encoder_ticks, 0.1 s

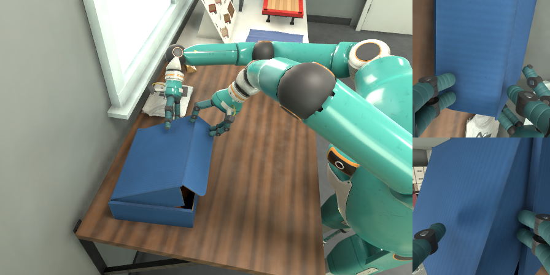R joints 80 46 -43 53 -65 80 -74, 632 -134 141, 1 76 -64, 1 -64 -76, 82, tips 0 -50 146, 12 49 147, -12 49 147. L joints 139 19 -109 92 -97 63 108, 522 -106 186, 60 2 -80, 80 3 60, 58, tips 0 38 146, 12 -37 147, -12 -37 147. Torso joints 445. Base. Camera 465 564 825, 5 -69 -72, -100 -8 1
2959,2574,1563,2655,1303,2954,1203,82,0,-50,146,12,49,147,-12,49,147,3635,2266,810,3095,946,2762,3277,58,0,38,146,12,-37,147,-12,-37,147,445,0,0,2048

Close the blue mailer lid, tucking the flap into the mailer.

2955,2572,1563,2654,1304,2953,1202,87,0,-49,146,12,51,147,-12,55,146,3629,2260,801,3089,929,2757,3286,58,0,38,146,12,-37,147,-12,-37,147,445,0,0,2048
